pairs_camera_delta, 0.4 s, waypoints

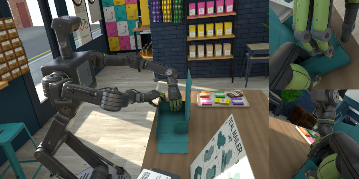R 153 82 1342, 58 61 53, 67 -73 10, 35, tips 15 23 124, 21 71 125, 4 74 124, -13 71 121, -27 74 109. L 237 119 1356, 11 92 38, 3 -38 92, 10, tips 14 -37 123, 21 -61 125, 4 -64 126, -13 -66 120, -28 -68 110. Base. Camera 1523, -12 -91 -40

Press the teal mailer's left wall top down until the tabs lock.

R: position x=+2 y=+18 z=+6 rotation rx=-0.5 ry=-1.0 rz=+2.6 grip=-4 thumb thumb_x=+0 thumb_y=+0 thumb_z=+0 index index_x=+0 index_y=+0 index_z=+0 middle middle_x=+0 middle_y=-9 middle_z=+3 little little_x=+0 little_y=+0 little_z=+0 | L: position x=+1 y=+0 z=+0 rotation rx=-0.1 ry=-0.1 rz=+0.1 grip=+6 thumb thumb_x=+1 thumb_y=+4 thumb_z=+1 index index_x=+0 index_y=-3 index_z=+0 middle middle_x=+0 middle_y=-3 middle_z=+0 ring ring_x=+0 ring_y=+3 ring_z=+0 little little_x=+0 little_y=+0 little_z=+0 | base forward=+0 left=+0 turn_left=+0.0
